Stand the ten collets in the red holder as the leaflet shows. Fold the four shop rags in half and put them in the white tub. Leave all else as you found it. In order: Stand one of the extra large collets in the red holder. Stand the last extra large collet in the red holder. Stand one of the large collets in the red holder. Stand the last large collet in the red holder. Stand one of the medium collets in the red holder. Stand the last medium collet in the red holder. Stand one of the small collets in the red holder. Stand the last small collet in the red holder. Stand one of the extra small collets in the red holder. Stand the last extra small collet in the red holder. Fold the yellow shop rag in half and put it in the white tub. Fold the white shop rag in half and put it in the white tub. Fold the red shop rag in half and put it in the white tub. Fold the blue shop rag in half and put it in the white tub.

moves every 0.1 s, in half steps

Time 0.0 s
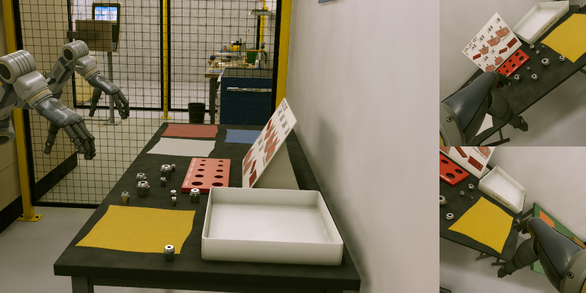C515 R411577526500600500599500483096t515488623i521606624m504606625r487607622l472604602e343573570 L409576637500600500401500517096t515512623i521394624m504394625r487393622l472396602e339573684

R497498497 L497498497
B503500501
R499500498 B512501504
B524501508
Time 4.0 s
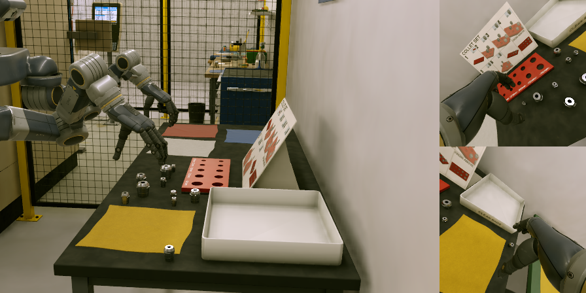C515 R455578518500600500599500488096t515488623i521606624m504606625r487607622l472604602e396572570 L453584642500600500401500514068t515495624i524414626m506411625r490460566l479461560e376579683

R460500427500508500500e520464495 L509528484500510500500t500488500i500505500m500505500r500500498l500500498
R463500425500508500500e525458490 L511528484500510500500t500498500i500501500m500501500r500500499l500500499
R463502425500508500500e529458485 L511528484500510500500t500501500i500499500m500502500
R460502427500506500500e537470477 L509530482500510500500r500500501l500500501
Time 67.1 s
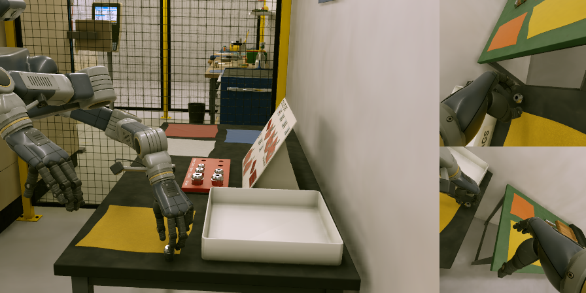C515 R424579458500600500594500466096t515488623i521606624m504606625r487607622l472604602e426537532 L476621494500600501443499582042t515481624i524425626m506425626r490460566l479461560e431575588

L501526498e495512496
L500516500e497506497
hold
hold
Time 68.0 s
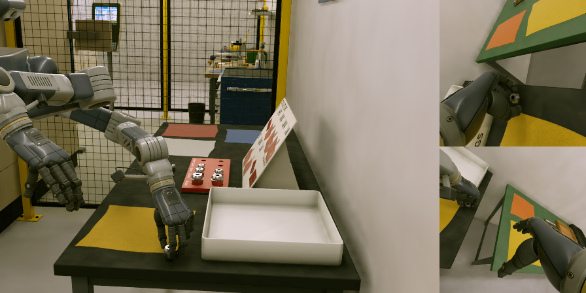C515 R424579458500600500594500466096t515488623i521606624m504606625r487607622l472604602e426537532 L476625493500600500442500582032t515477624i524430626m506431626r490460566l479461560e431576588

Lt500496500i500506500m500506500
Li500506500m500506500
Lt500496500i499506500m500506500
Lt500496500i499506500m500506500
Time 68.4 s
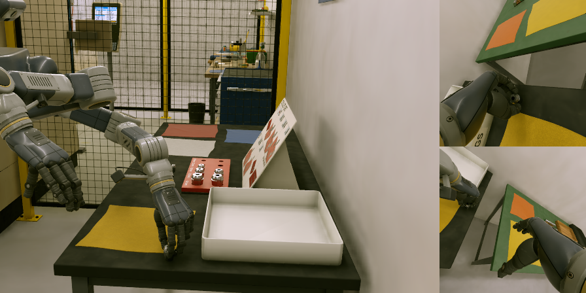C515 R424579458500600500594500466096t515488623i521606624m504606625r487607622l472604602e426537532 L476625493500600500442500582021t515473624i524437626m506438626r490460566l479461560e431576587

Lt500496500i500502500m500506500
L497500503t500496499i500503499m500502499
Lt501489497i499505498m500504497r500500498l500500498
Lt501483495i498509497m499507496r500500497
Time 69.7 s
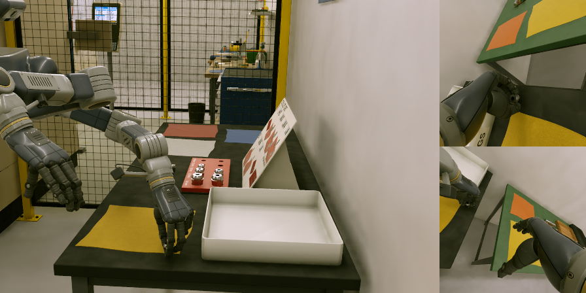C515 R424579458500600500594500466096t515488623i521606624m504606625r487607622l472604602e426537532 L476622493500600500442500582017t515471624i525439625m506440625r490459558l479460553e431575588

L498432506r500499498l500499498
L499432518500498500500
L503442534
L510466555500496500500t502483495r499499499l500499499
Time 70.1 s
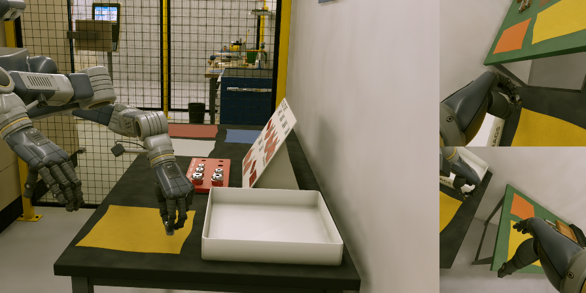C515 R424579458500600500594500466096t515488623i521606624m504606625r487607622l472604602e426537532 L477609497500600500442500581017t515471624i525439625m506440625r490459556l478459551e434570591

L512488568500496500500e515502560
L513498574500494500500
L513498574500494500500
L511498574499494502500
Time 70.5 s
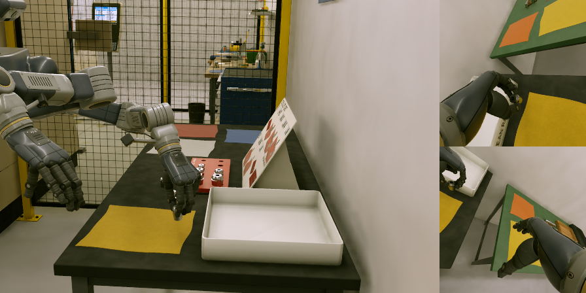C515 R424579458500600500594500466096t515488623i521606624m504606625r487607622l472604602e426537532 L480607512501600500438501579017t515471624i525439625m505440625r490458556l478458551e436572605

L511500574499494502500
L513498574502494501500e498506560
L513498574502496501500e497504557
L511498574500496500500e493508556
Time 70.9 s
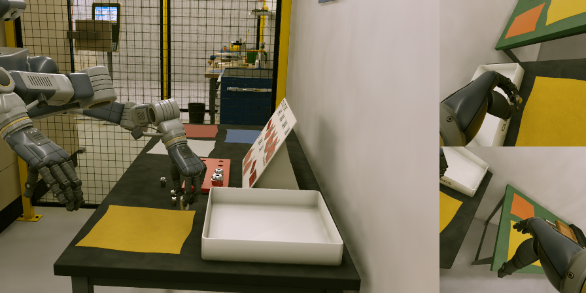C515 R424579458500600500594500466096t515488623i521606624m504606625r487607622l472604602e426537532 L483607528500600500435500576017t515471624i525439625m505440625r490458556l478458551e436574619

L511500572500494500500e489512555
L513498572500494500500e488510553
L513498574502494501500e486510550
L513498574502494501500e485508548
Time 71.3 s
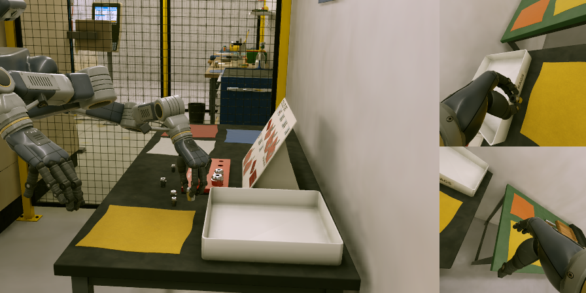C515 R424579458500600500594500466096t515488623i521606624m504606625r487607622l472604602e426537532 L486607545500600500432500573017t515471624i525439625m505440625r490458556l478458551e433577631

L513500572500494500500e483508545
L513498572500494500500e483504545
L511498572500494500500i497510497r500499500
L511498572500494500500
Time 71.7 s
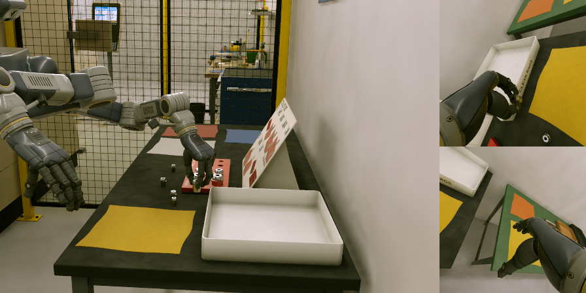C515 R424579458500600500594500466096t515488623i521606624m504606625r487607622l472604602e426537532 L490607561500600500428501570017t515471624i524439625m505440625r490458556l478458551e429578641

L511498572500494500500
L513500572502494501500
L513498572502496501500
L513498572500496500500e481500532
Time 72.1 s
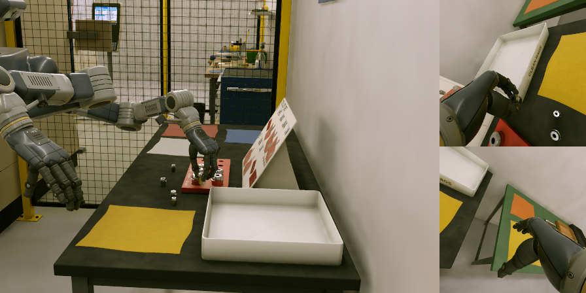C515 R424579458500600500594500466096t515488623i521606624m504606625r487607622l472604602e426537532 L493607576500600500426500567017t515471624i524439626m505440625r490457556l478458551e424580649

L511498572500494500500e478498533
L511498572500494500500e479500530
L513498572500494500500e480502526
L513498572500494500500e481502524
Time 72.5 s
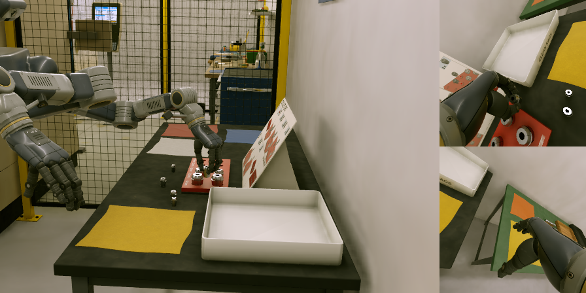C515 R424579458500600500594500466096t515488623i521606624m504606625r487607622l472604602e426537532 L496607593500600500423500563017t515471624i524439626m505440625r490457556l478458551e419580656

L511498572500494500500e482500522
L511500572500494500500t501483495m501508497e485498519
L512498570500494500500
L511498572502494501500
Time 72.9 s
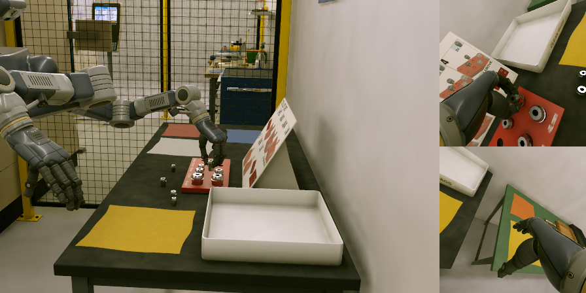C515 R424579458500600500594500466096t515488623i521606624m504606625r487607622l472604602e426537532 L499607609500600499420500560018t515471624i524439626m506439625r490457556l478458551e415581661

L511498572502494501500
L512498570500494500500
L514498570500494500500
L513498572500494500500e494486513
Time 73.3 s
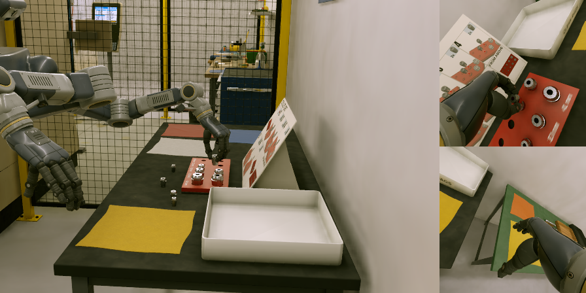C515 R424579458500600500594500466096t515488623i521606624m504606625r487607622l472604602e426537532 L502608625500600500417500556018t515471624i524439626m507439625r490457556l478458551e412580664

L512498570500494500500
L512500570501494498500
L511508565501494498500
L508526548502494501500
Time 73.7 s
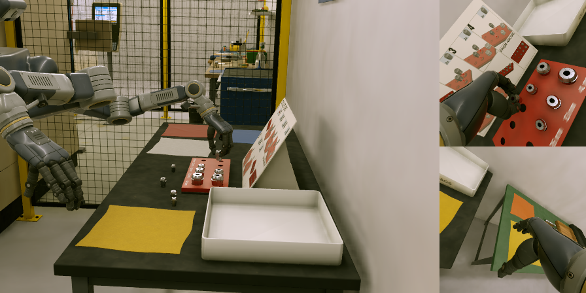C515 R424579458500600500594500466096t515488623i521606624m504606625r487607622l472604602e426537532 L505609640500600499415500552018t515471624i524439626m507439625r490457556l478458551e411578666

L502542523502494501500
L500542506
L498532501501498498500
L497516497
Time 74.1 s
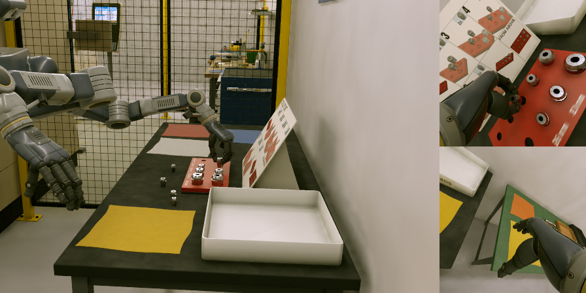C515 R424579458500600500594500466096t515488623i521606624m504606625r487607622l472604602e426537532 L506617643500600500413500550018t515471624i524439626m507439625r490457556l478458551e410583665

hold
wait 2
L498498499
hold
L499500498
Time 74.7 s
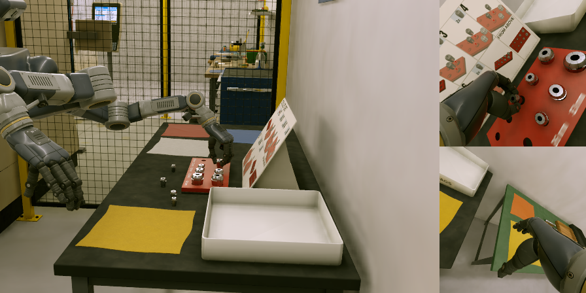C515 R424579458500600500594500466096t515488623i521606624m504606625r487607622l472604602e426537532 L506618644500600500413500550018t515471624i524439626m507439625r490457556l478458551e409583665

L499502496
L497506495
L497508497
L499508498
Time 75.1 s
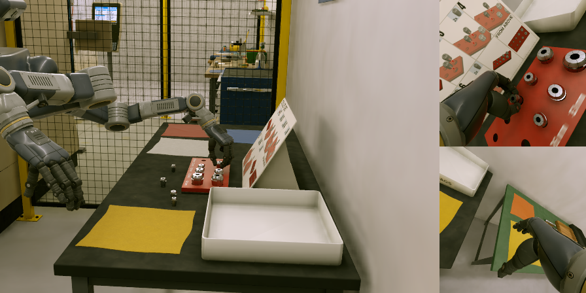C515 R424579458500600500594500466096t515488623i521606624m504606625r487607622l472604602e426537532 L506620643500600500413500550018t515471624i524439626m507439625r490457556l478458551e409584665

L499506498
L497506497e502496501
L496506499
L498504499
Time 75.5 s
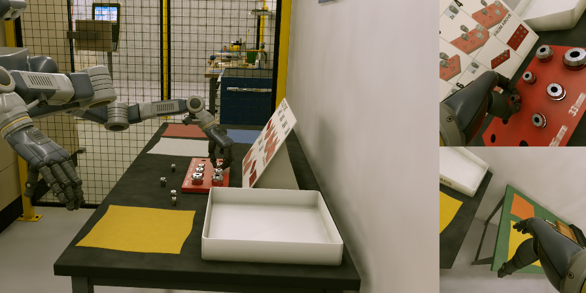C515 R424579458500600500594500466096t515488623i521606624m504606625r487607622l472604602e426537532 L506622643500600500413500550018t515471624i524439626m507439625r490457556l478458551e409584665

L498506499
hold
L498500499
hold
L497498497
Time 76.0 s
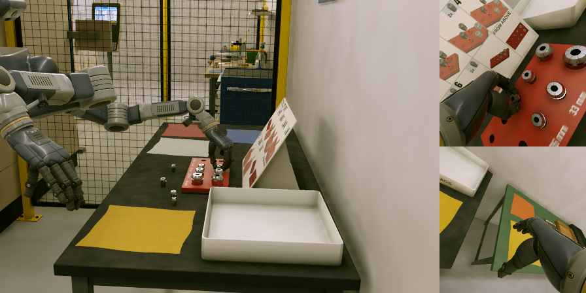C515 R424579458500600500594500466096t515488623i521606624m504606625r487607622l472604602e426537532 L506623643500600500413500550018t515471624i524439626m507439625r490457556l478458551e409585665

hold
hold
L498498499
Lt501486496i499508497m499506498
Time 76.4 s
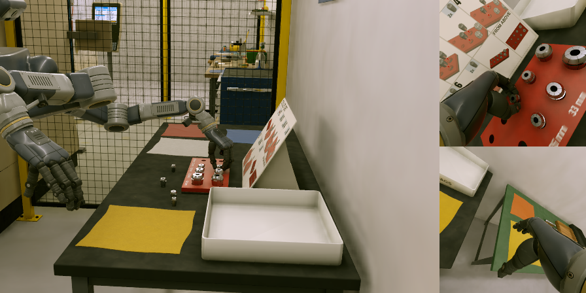C515 R424579458500600500594500466096t515488623i521606624m504606625r487607622l472604602e426537532 L506623643500600500413500550018t515471624i524439626m507439625r490457556l478458551e409585665

Lt500495499i500503499m500502499
Lt500501500i500499500m500499500
Lt500502500i499498500m501498500
Lt500503500i499497500m500497500
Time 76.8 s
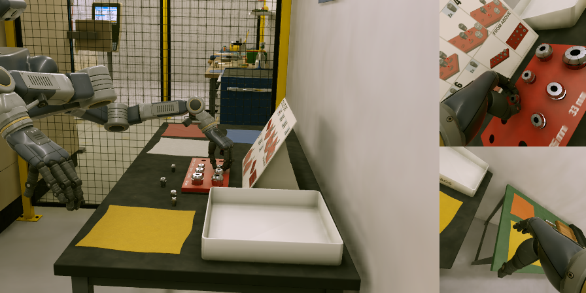C515 R424579458500600500594500466096t515488623i521606624m504606625r487607622l472604602e426537532 L506623643500600500413500550021t515473624i524437626m507438626r490457556l478458551e409585665

Lt500504500i500496500m500496500
Lt500508500i500490500m500490500r500501502l500501501
Lt500504500i500492500r500502506l501502505
Lr500501505l500502504
